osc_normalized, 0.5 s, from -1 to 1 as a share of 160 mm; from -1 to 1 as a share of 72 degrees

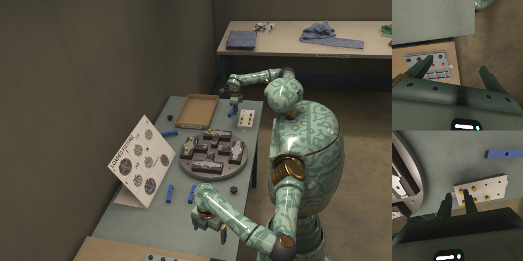R 393 -502 943, -1 0 -100, 0 -100 0, 28. L 341 451 1045, 0 0 -100, -94 34 0, 110. Base. Camera 106 1190 2126, 25 -76 -61, -97 -24 -9

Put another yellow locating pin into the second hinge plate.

[-0.409, -0.498, -0.140, -0.002, 0.005, 0.001, 0.50, 0.000, 0.000, 0.000, 0.000, 0.000, 0.000, -1.00, 0.000, 0.000, 0.000]
